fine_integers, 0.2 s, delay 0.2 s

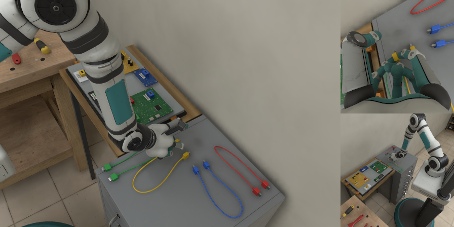R 593 -193 40, 71 -8 -70, -71 -10 -70, 55, tips 0 -65 147, 11 -1 145, -10 -14 108, 14 -19 85, -11 -1 145. Base. Camera 124 -575 853, 50 44 -74, 71 -70 6
59328,-19277,4029,-18549,17319,-8567,5471,0,-6543,14679,1127,-148,14474,-971,-1406,10842,1388,-1904,8498,-1147,-87,14457,0,0,0

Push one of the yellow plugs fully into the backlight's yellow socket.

60112,-17492,11850,-19110,13853,-7683,5660,0,-6557,14679,-432,117,13484,-1289,-1773,9645,1271,-1718,9297,440,128,13473,-8,-9,0
